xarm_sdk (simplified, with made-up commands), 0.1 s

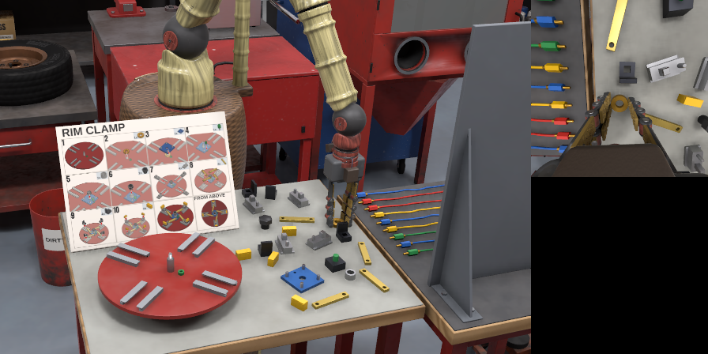R 523 261 23, 1 -1 -100, 1 -100 1, 34. Base. Camera 2006 -618 1041, -81 36 -47, 39 92 4
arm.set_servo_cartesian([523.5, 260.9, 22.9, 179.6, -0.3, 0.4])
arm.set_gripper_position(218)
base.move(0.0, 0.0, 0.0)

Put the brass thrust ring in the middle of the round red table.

arm.set_servo_cartesian([522.7, 259.5, 24.9, 179.6, -0.4, 0.4])
arm.set_gripper_position(162)
